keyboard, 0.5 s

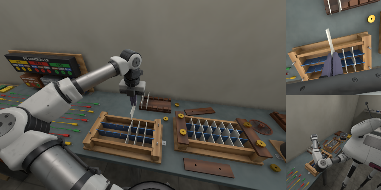R -46 375 403, 0 100 1, 99 0 -17, 2. Base. Camera 1409, 0 63 78, 100 0 0

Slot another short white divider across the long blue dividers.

> a52 f3 s71 x2
